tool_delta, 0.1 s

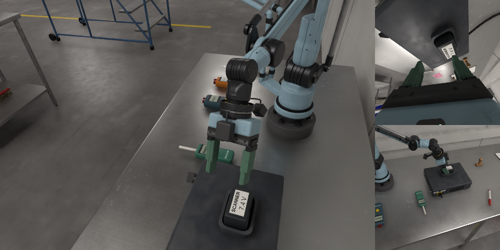R 54 450 368, -16 88 -46, 80 -15 -58, 71. Camera 1491, -5 65 76, 100 7 0

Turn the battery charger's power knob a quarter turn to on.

R520462496497494533463
